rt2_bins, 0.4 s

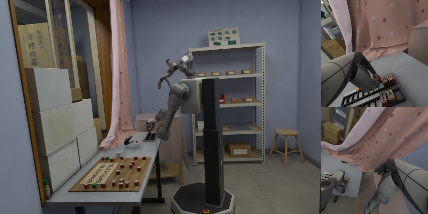R 406 -242 483, 0 0 -100, 100 0 0, 104, tips 9 -10 133, 25 112 135, 7 113 135, -11 113 131. L 537 -94 76, 29 -13 -95, -90 -37 -22, 7, tips 16 -35 134, 16 -68 135, 7 -48 67, -11 -47 60. Base. Camera -474 1725 598, 43 -89 -14, -90 -42 -7

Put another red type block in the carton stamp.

0 128 128 128 128 128 128 0 128 128 128 128 128 128 128 128 128 128 128 128 128 128 126 128 127 127 255 128 128 128 128 128 128 128 128 128 128 128 128 128 128 128
